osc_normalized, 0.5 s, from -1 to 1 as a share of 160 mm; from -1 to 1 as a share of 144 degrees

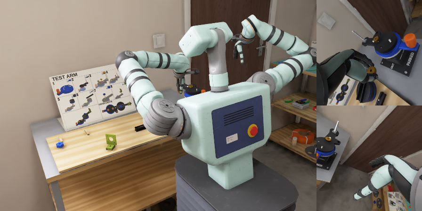R 340 -363 322, 0 0 -100, 91 -42 0, 81, tips 12 -10 103, 18 89 104, 3 89 105. L 479 -107 175, 0 2 -100, -90 43 1, 20, tips 13 -23 105, 20 -55 106, 5 -56 106. Base. Camera -638 628 692, 80 -43 -41, -49 -87 -5

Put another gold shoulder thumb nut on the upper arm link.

[0.001, -0.003, -0.001, 0.000, 0.000, 0.000, -1.00, 0.000, 0.000, 0.000, 0.000, 0.000, 0.000, 0.000, 0.000, 0.000, 0.011, -0.601, 0.041, 0.001, 0.003, -0.086, 0.56, 0.000, 0.000, 0.000, 0.007, -0.003, 0.001, 0.000, 0.000, 0.000, 0.000, 0.000, 0.000]
